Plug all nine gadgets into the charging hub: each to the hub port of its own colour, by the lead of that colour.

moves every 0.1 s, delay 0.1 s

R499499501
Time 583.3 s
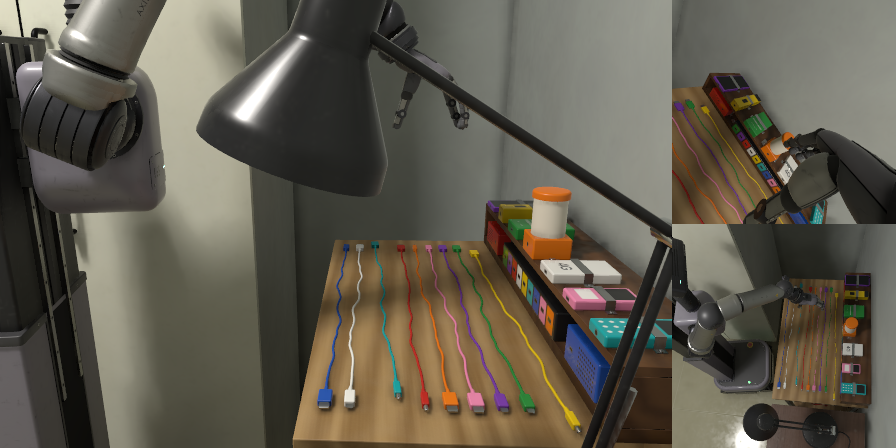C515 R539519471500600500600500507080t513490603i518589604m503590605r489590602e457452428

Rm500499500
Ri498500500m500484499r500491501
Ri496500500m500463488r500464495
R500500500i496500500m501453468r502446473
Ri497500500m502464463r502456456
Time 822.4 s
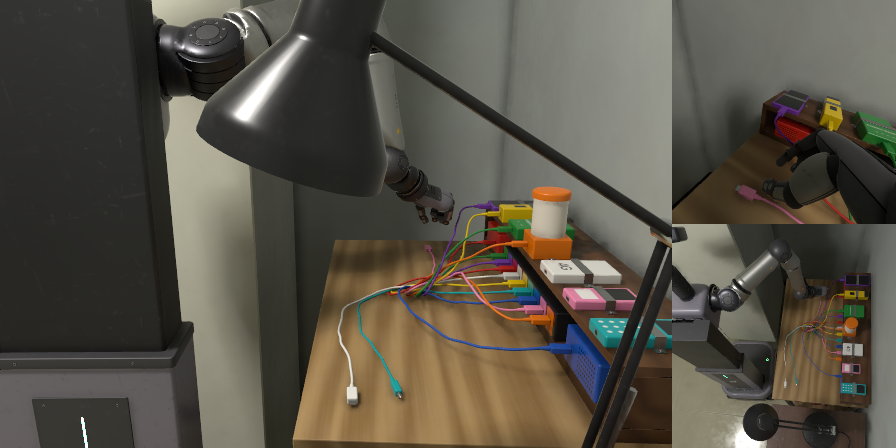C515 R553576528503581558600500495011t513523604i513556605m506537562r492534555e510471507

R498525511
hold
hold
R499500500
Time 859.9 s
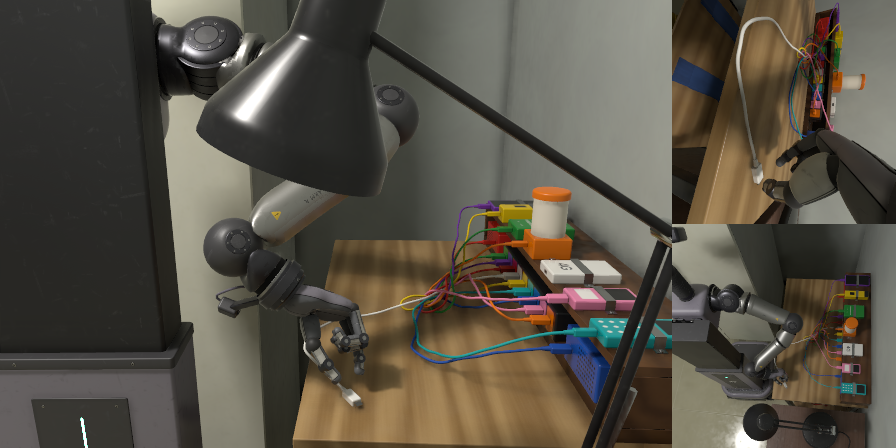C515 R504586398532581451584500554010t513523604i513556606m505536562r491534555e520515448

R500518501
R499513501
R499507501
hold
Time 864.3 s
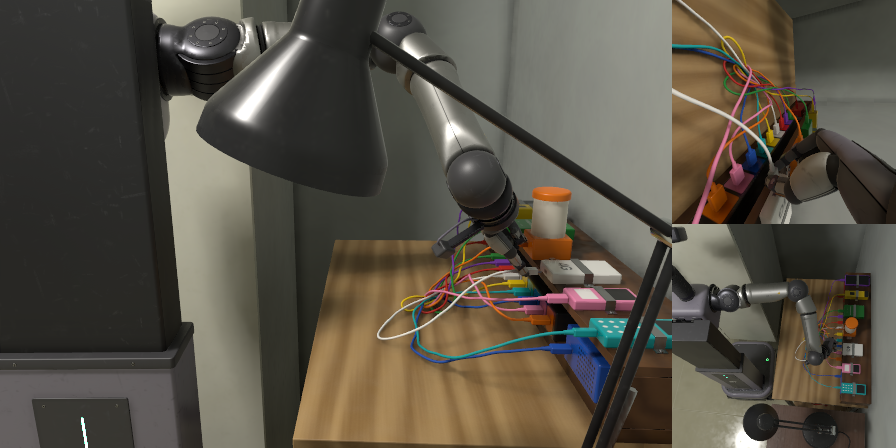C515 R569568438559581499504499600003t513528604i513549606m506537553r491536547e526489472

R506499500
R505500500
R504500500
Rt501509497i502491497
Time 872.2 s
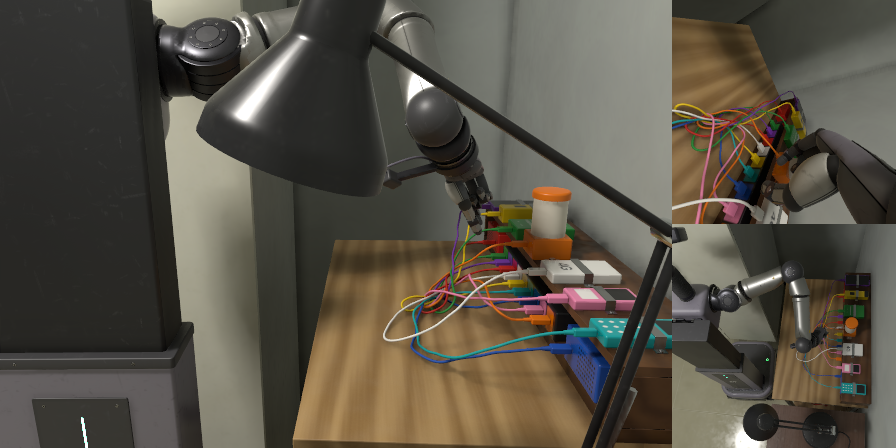C515 R552552446536593494530494595014t513520604i513558605m506536562r491534555e521476486

R451477525508522523500
R453478524508522522500
R459480520506519519500
R467484516505515515500
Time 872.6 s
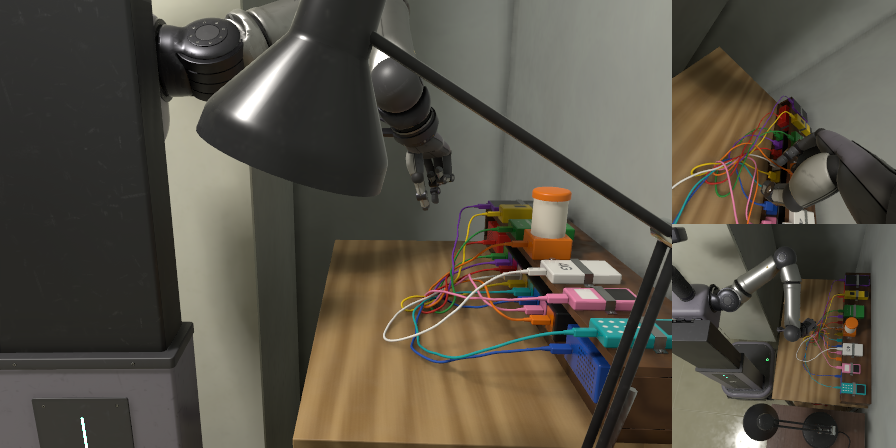C515 R536545454512599497554496584014t513520604i513558605m506536562r491534555e514468496

R479490510503509510500
R489495506
hold
hold
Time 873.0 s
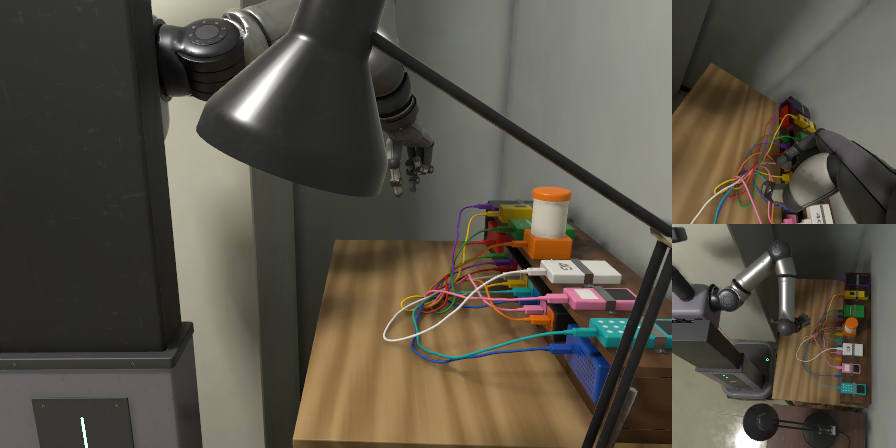C515 R529542457500600500563500578014t513520604i513558605m506536562r491534555e510465502

hold
hold
hold
hold
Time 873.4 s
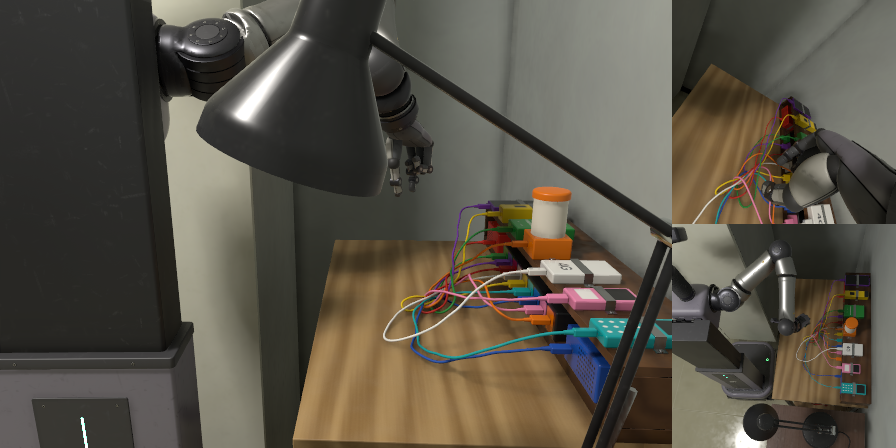C515 R529542457500600500563500578014t513520604i513558605m506536562r491534555e510465502

hold
hold
hold
hold
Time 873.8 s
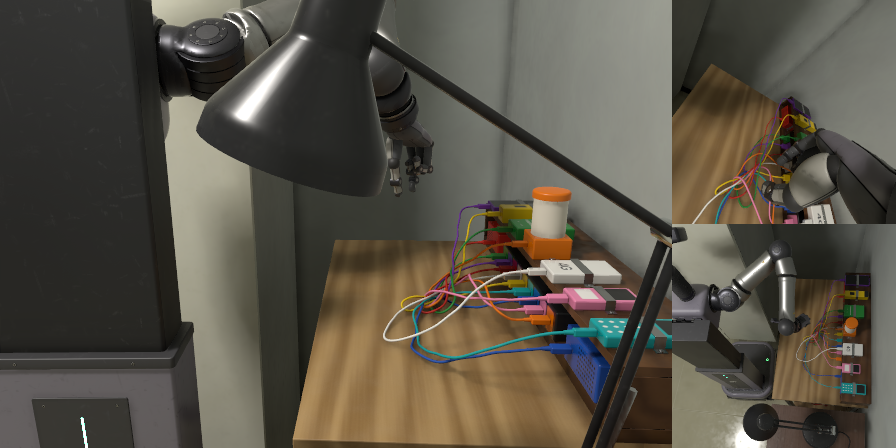C515 R529542457500600500563500578014t513520604i513558605m506536562r491534555e510465502

done
